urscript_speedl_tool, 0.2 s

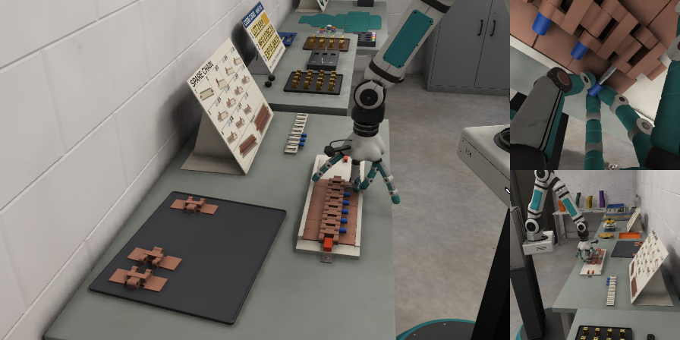R 253 672 1087, -2 100 1, 49 1 87, 10, tips 0 -13 147, 104 -34 136, 5 11 147, -10 10 147, -104 -34 136. Base. Camera 703, -1 50 87, 100 2 0

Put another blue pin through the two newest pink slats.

speedl(in_tool([0.017, -0.008, 0.001, 0.00, 0.00, 0.00]), a=5)
rq_move(255)
set_thumb([0.000, -0.005, 0.004])
set_index([0.000, 0.000, 0.000])
set_middle([0.000, 0.009, 0.004])
set_ring([-0.007, 0.010, 0.006])
set_little([0.000, 0.000, 0.000])
set_base([0.000, 0.000, 0.00])
